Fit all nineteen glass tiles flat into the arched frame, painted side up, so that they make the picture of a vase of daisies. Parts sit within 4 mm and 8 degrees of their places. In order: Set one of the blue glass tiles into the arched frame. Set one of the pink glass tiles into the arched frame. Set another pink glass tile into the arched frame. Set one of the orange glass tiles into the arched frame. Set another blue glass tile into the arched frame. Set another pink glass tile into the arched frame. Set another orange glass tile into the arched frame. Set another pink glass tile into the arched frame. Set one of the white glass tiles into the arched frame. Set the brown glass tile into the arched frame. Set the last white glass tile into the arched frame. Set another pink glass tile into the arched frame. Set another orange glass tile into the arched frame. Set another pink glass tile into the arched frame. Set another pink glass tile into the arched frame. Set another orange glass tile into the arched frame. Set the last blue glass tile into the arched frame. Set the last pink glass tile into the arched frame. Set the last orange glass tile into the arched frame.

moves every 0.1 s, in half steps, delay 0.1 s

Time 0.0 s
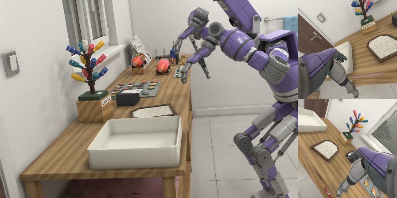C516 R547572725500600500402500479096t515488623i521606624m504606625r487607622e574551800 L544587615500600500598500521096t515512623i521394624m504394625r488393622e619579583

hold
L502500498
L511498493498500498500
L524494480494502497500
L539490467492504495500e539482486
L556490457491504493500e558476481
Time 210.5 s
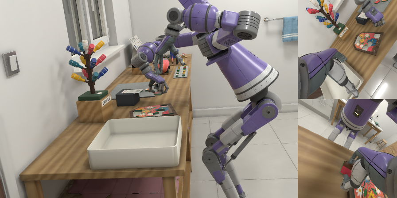C516 R502627703491600503595509471025t517519607i516574608m506545564r490542556e518563770 L517572613521594475586470459096t515512623i521394624m504394625r488393622e594533587

R528536432498456500500e499558420
R521522452500468502500e503542442
R513514473500482502500e501520464
R505514488500492500500e503518484
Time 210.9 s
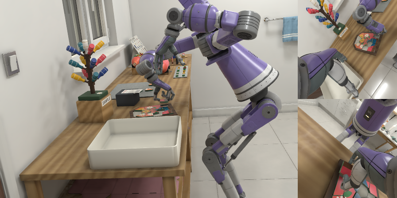C516 R507633689490600500600510502025t517519607i516574608m506545564r490542556e516572751 L517572613521594475586470459096t515512623i521394624m504394625r488393622e594533587

R502512498500498500500e504516496
R500508500
R500502500
hold
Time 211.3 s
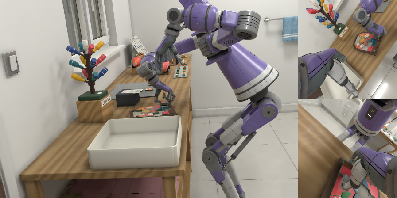C516 R508635689491600500599509504025t517519607i516574608m506545564r490542556e517575749 L517572613521594475586470459096t515512623i521394624m504394625r488393622e594533587

hold
R500504500
R500508498
R500508496t499510497m500501499r500501500
R498508498
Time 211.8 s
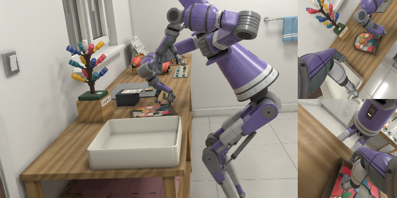C516 R508636688491600500599509503025t517519607i516574608m506545564r490542556e517576749 L517572613521594475586470459096t515512623i521394624m504394625r488393622e594533587

R498508500
R498506498
R500504498
R500504500
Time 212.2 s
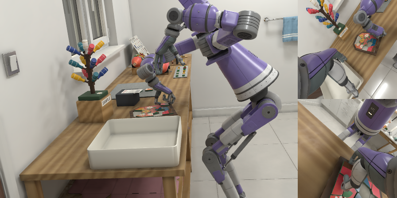C516 R508638688491600500599509503025t516519607i516574608m506545563r490543556e517577748 L517572613521594475586470459096t515512623i521394624m504394625r488393622e594533587

hold
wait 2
Rt500505499i501495499
Rt501500500i500499500
Rt499499500i500501500
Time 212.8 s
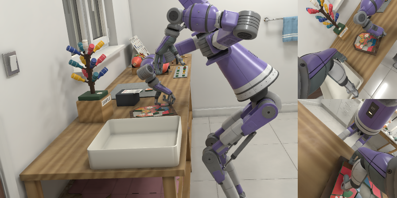C516 R508638688491600500599509503025t515519607i516574608m506545563r490543556e517577748 L517572613521594475586470459096t515512623i521394624m504394625r488393622e594533587

Rt498498500i499502500
Rt498497501i500503500
Rt500496502i499504501m500499502r500499502
Rt501498501m500498506r500499505
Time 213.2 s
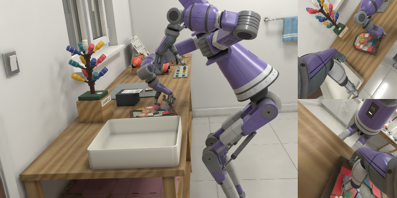C516 R508638688491600500599509503029t514517608i516576608m506545563r490543556e517577748 L517572613521594475586470459096t515512623i521394624m504394625r488393622e594533587

Ri500502500m500498507r500497506
R500494500t501500499m500499507r500498506
R500486500m500500505r500499505
R499482508500504500500m500500504
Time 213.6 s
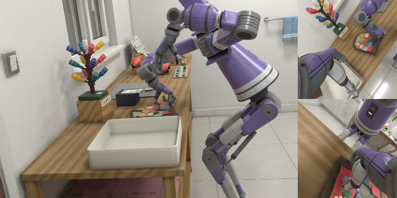C516 R508637688491600500599509503031t515515608i516579608m506543571r490540563e517577748 L517572613521594475586470459096t515512623i521394624m504394625r488393622e594533587

R498482522500508500500
R494484544500516500500r500500501
R492484568500524500500
R487486595500534500500e512490606
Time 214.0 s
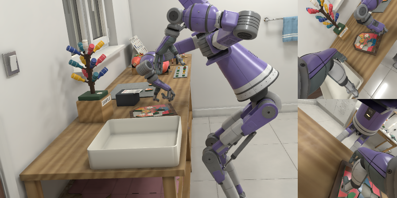C516 R507634693490600500599510497031t516515608i516579608m506543574r490540566e517575754 L517572613521594475586470459096t515512623i521394624m504394625r488393622e594533587

R485486615500540500500e525486623
R484488627500544498500e539488626
R484490629500546498500e551490621
R484492627500544500500e560494610
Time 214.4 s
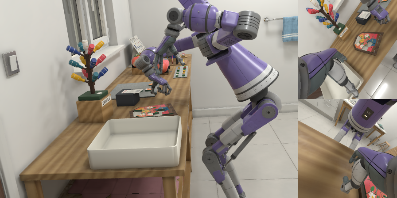C516 R504631716491600503595510469031t516515608i516579608m506543574r490540566e523573780 L517572613521595475586470459096t515512623i521394624m504394625r488393622e594533587

R484494627500544500500e563490598
R484496631500546498500e568488589
R484498627500546498500e567490575
R484498631502546500500e568492567
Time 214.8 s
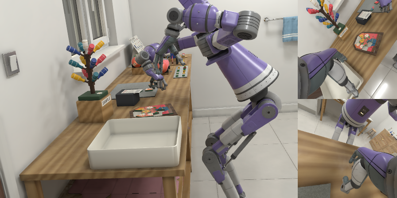C516 R501629748493600506576509435031t516515608i516579608m506543574r490540566e536571801 L517572613521595475586470459096t515512623i521394624m504394625r488393622e594533587

R484500627502544500500e560494552
R484502631502546500500e560492546
R482504629500546500500e549492535
R482506627500544500500e540494526
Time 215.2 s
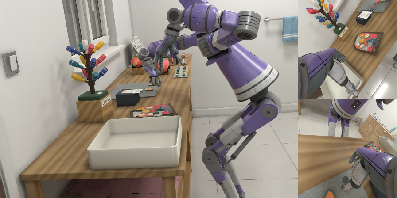C516 R497630776495600508550509414031t516515608i516579608m506543574r490540566e550569814 L517572613521594475586470459096t515512623i521394624m504394625r488393622e594533587

R482508629502544500500e533498517
R484510629502546500500e521500512
R484512631502546500500e510500505
R485514619502542500500e494504497
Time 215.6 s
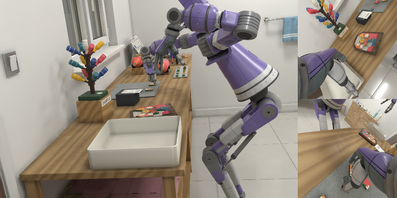C516 R494632804499600509518509402031t516515608i516579608m506543574r490540566e557569818 L517572613521594475586470459096t515512623i521394624m504394625r488393622e594533587

R486512605502536500500e483506488
R488510581502528500500e477506486
R491506555502520500500e477502486
R493506533502512500500
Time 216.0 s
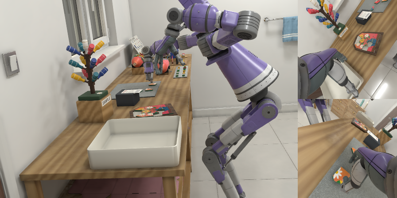C516 R492634825501600509493509401031t516515608i516579608m506543574r490540566e554570816 L517572613521594475586470459096t515512623i521394624m504394625r488393622e594533587

R497512512
R498514502
R498508500
hold
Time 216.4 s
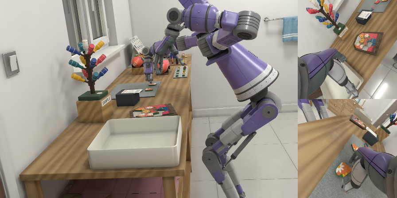C516 R491636828501600509489510401031t516515608i516579608m506543574r490540566e551571814 L517572613521594475586470459096t515512623i521394624m504394625r488393622e594533587

hold
R506510499
R512520497
R510522499
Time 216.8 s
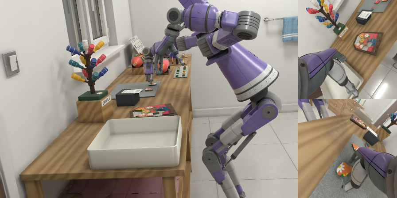C516 R492637827501600510490510401031t516515608i516579608m506543574r490540566e552571814 L517572613521594475586470459096t515512623i521394624m504394625r488393622e594533587

R504518498
hold
R500502500
hold
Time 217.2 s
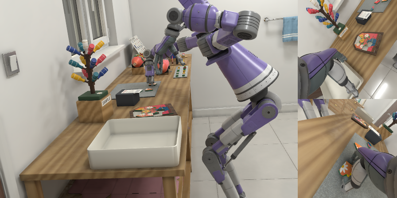C516 R493640827501600510490510401031t516515608i516579608m506543574r490540566e553573815 L517572613521594475586470459096t515512623i521394624m504394625r488393622e594533587

hold
Rt500502499i500497499
Rt501505499i501495499
hold
Rt501505499i501495500
Rt500502499i500498499
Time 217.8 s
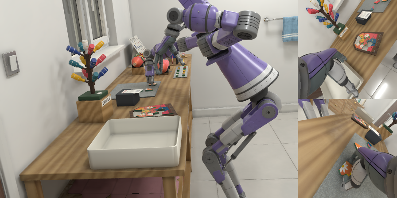C516 R493640827501600510490510401027t516518607i517576608m506543574r490540566e553573815 L517572613521594475586470459096t515512623i521394624m504394625r488393622e594533587

Rt500506498i500494498m500500498r500500498
Rt500510498i501491497m500500497r500500497
Rm500500497
Rt500510497i501490497m500500497r500500497
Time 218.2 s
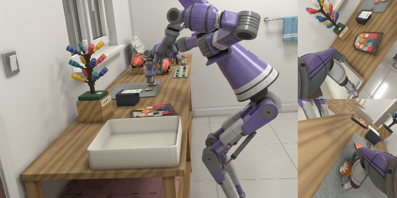C516 R493640827501600510490510401026t516518607i516575607m506543572r490540564e553573815 L517572613521594475586470459096t515512623i521394624m504394625r488393622e594533587

Rm500500497r500500497
Rm500500497
R500490500m500500497r500500497
R500478498
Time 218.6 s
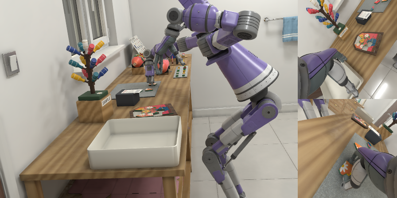C516 R493640827501600510490510401026t516519607i516575607m506543568r490540561e553573815 L517572613521594475586470459096t515512623i521394624m504394625r488393622e594533587

R499468492500502500500m500500497r500501497
R496464480500506500500
R492456455500512500500
R489450429498516500500m500501498r500501499e542474522
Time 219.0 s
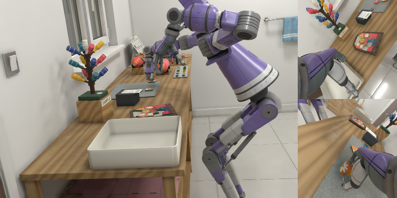C516 R492633824502599510487510401026t516519607i516575607m506543565r490541557e556570817 L517572613521594475586470459096t515512623i521394624m504394625r488393622e594533587

R485448400498524502500e540476522
R483450380498530500500e529476517
R480454368500532500500m500501499r500501499
R480462364500532500500
